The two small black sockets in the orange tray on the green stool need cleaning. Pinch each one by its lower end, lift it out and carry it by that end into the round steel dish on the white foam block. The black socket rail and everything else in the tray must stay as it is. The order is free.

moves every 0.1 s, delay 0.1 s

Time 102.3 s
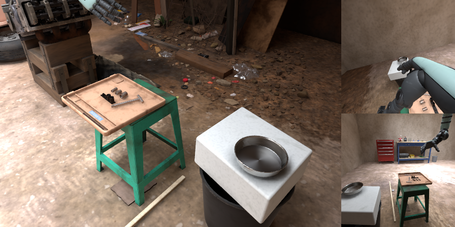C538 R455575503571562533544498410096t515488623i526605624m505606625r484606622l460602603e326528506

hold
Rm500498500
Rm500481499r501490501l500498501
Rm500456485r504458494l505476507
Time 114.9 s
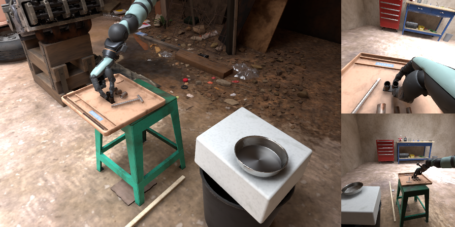C538 R442645471524591465414503449003t514532624i521557626m505544569r489541561l473538555e484577578

R508470496r500501498
R516469490501498499500
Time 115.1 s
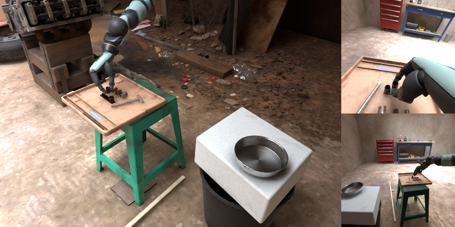C538 R443639471524591465414503449004t515532624i521557626m505544567r488541559l473538554e484577579

R526480484501496498500r500501500
R534493479500495498500
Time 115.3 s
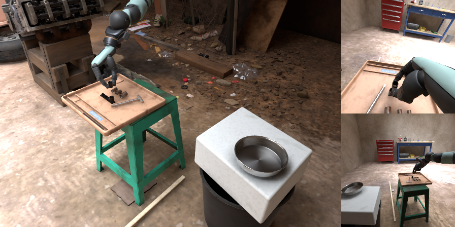C538 R448632468526591466415504447004t515531624i521557625m505544566r488542558l473539554e480577581

R539500476500495498500i499494498
R542501474501494498500m500500501
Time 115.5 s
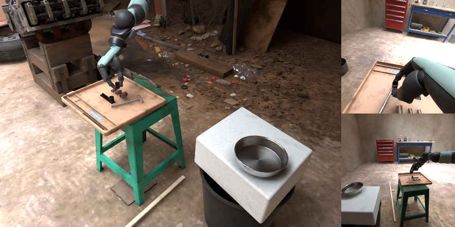C538 R456632463528590467417505444004t515531624i521557625m505544566r488542559l473539553e474578579

R544501473501494497500t502506499
R545501473501494497500
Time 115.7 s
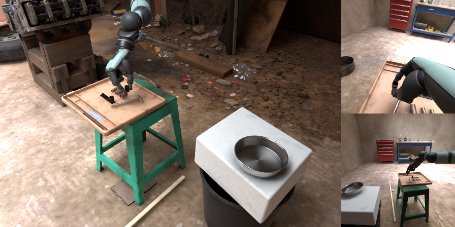C538 R465632457531590469420507440004t515531624i521557625m505544567r488542559l473539553e468580574

R545501473501494498500
R545500473501494498500
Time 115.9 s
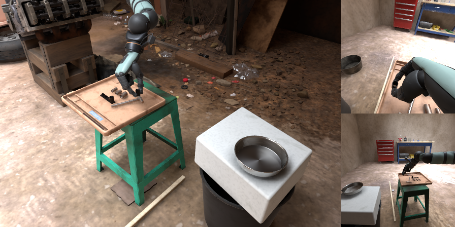C538 R475632451534589471423509437004t515531625i521557625m505544567r488542559l473539553e466581567

R544500473501494497500
R544501474501494497500
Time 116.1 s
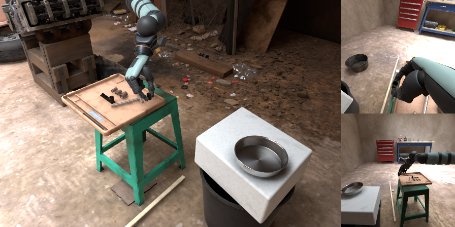C538 R485632445537589473426511434004t515531625i521557625m505544567r488542559l473539553e467583559

R544501474501494497500
R544500473501494498500
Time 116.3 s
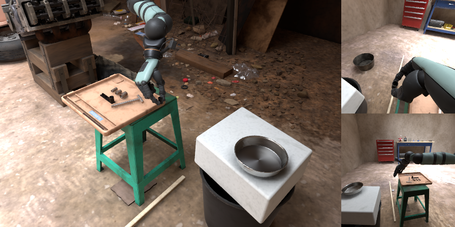C538 R495633440540588476429513430004t515531625i521557625m505544567r488542559l473539553e470583551

R544500473501494498500t502507498m500501499
R544500473501494497500t502509498i499492498r500500499l500501499
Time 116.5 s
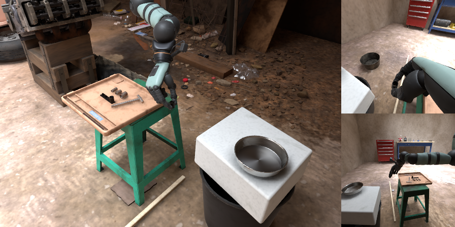C538 R505633433542588478433514427004t515531625i521557625m505544567r488542559l473539553e473583544

R544500474501494497500t502510497i499491497m500501498
R544500474501494497500t502510497i499489496m500500497r500501498l500501498
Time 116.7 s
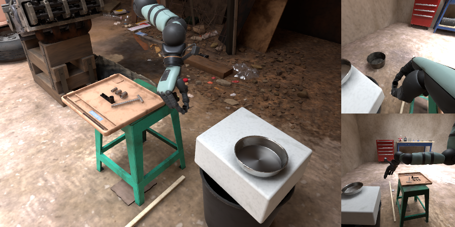C538 R515633428545587481437516424004t516532624i521557626m505545566r488542558l472539553e478583536

R544500474501494498500t502511497i499488496r500501498
R544500473501494498500t502512496i499488495m500500498
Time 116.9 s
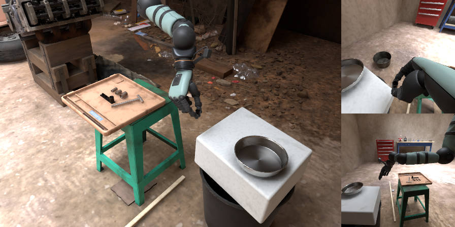C538 R525633422548586484440518422004t515532624i521557626m505545564r488542557l472540552e482581529

R545500473501494497500
R544501473501494497500
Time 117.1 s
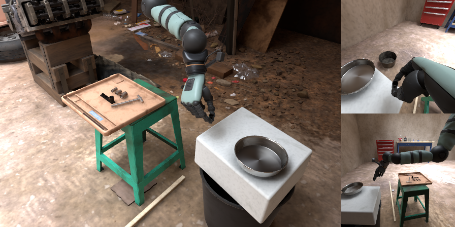C538 R535633416550586487444520419004t515532624i521557626m505545563r488543556l472540551e487579522

R542501474500494498500
R541500475500495498500
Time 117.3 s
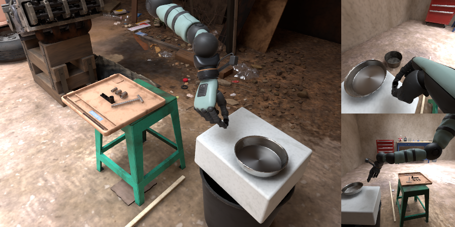C538 R545634410552585490448521417004t515532624i521557625m505545563r488543556l472540551e492575514

R534500480501496498500
R525500485501497498500
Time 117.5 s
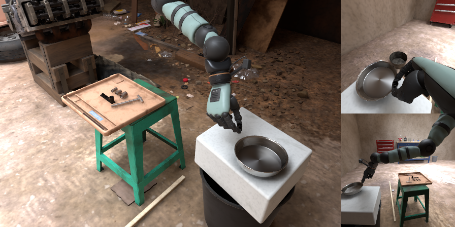C538 R554634405553584492452522415004t515532624i521557625m505545563r488543556l472540551e498570506

R513500492500498499500
R504500498
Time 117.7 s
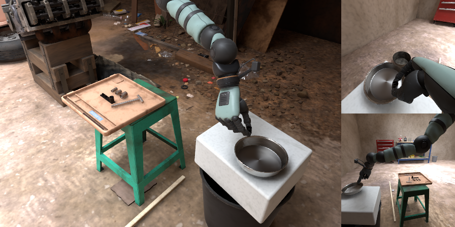C538 R558633402555584493454523414004t515532624i521557625m505545563r488543556l472540551e502565501

Rt503510498i499490497
Rt502506499i499493498
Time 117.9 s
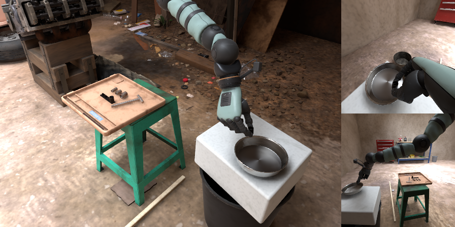C538 R559634402555584493454523414004t515532624i521557625m505545563r488543556l472540551e502564499

Rt502505499i499494498m500500502r500499501l500500501
R501500499499498500500m500500503r500499502
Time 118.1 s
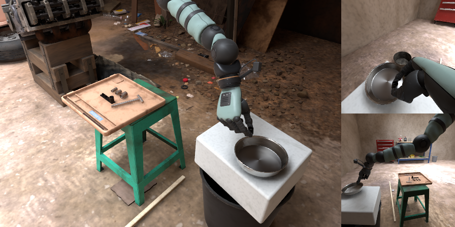C538 R559634402555584493454523414004t515532624i521557626m505545563r488543556l472540551e502564500

R502501498497496501500l500499502
R502501497495494502500r500500502
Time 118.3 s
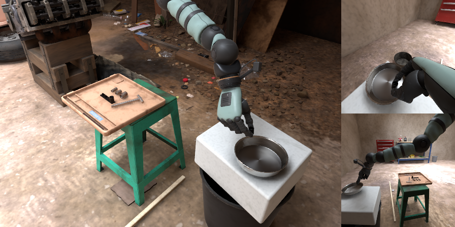C538 R559634401555584493456522413005t516531625i521557626m505545565r488542558l472540552e502564499

R504501496494493503500
R504501496493493503500
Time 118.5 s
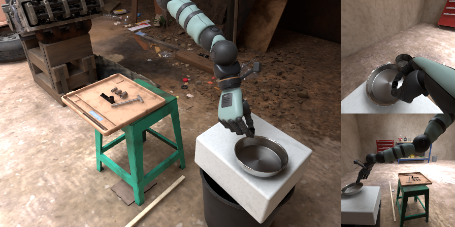C538 R560634401553584493460517410005t516531624i521557626m505545566r488542559l473539553e502564499

R504500496492492502500
R503501497493492502500
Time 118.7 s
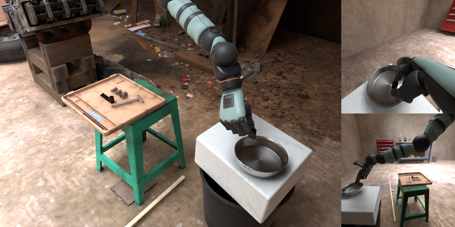C538 R561634400552585491465511407005t516531624i521557626m505545566r488542559l473539553e503564499

R502502496493492503500
R503504496494493503500
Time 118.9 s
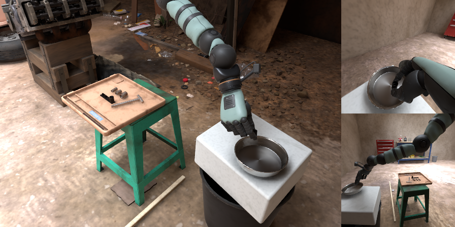C538 R561634399551586490471506405005t516531624i521557626m505545566r488542559l473539553e502564499

R503510497495494502500m500499501
R502514498496496501500
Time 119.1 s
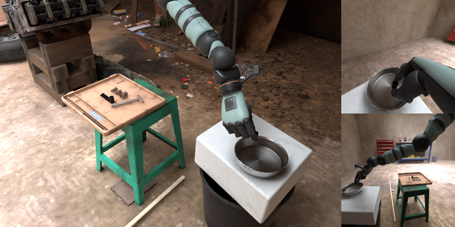C538 R562637398549586488477500403005t516531624i521557626m505544566r488542559l473539553e503563498

R500517499
R500517499
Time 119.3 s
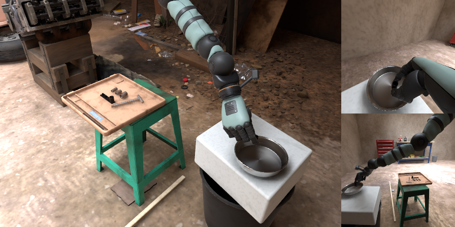C538 R562639398549586487478498402004t516531624i521557626m505544567r488542559l473539553e503562497

R500516500
R500510500
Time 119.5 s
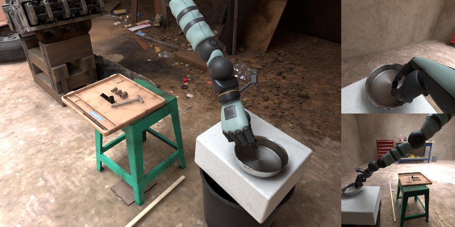C538 R562643397549586487478498402004t516531624i521557626m505544567r488542559l473539553e505559493

hold
R499501500
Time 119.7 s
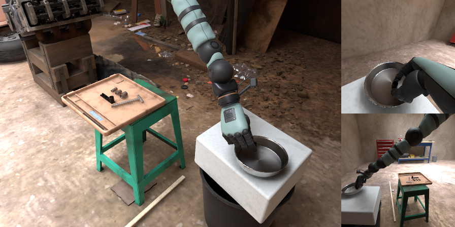C538 R562645397549586487478498402004t516531624i521557626m505544567r488542559l473539553e507555490

hold
R500500500i500495498
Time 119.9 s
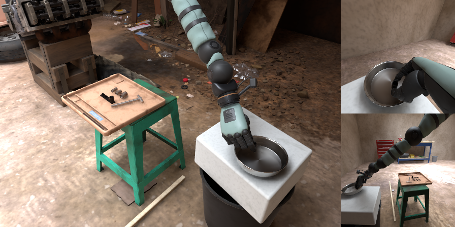C538 R562645398549586487478498403004t516531624i521557626m505544567r488542559l473539553e507555490

Rt501503499i500498499
R501499500t500499500i500499500
Ri500501500
